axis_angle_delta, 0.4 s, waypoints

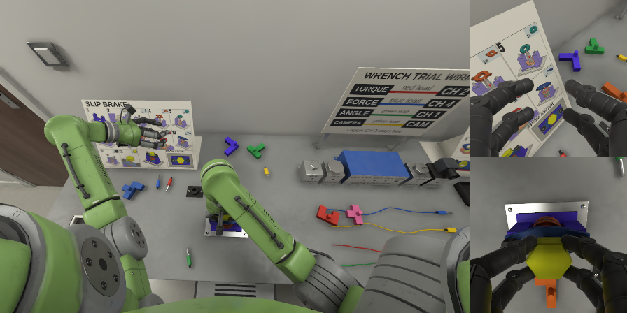R 292 44 126, 1 0 -100, 1 100 0, 23, tips 19 -18 146, 18 20 146, -18 21 146, -18 -20 146. L 536 283 237, 54 -55 -64, -71 -71 0, 33, tips 19 24 146, 18 -24 147, -18 -24 147, -18 24 147. Base. Head 2 57. Camera 102 4 763, 55 2 -84, 4 -100 0

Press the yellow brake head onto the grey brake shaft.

right position: -0.2 -0.3 -0.6; rotation: 0.44 0.49 0.76 2.0; gripper: 0.8; thumb: -0.1 2.7 -1.4; index: 0.2 -4.1 -2.4; middle: 0.2 -4.1 -2.3; ring: 0.2 3.9 -2.2
left gripper: 3.3; thumb: 0.0 0.1 0.0; index: 0.0 0.0 0.0; middle: 0.0 0.0 0.0; ring: 0.0 -0.1 0.0
base: 0.0 0.0 0.0
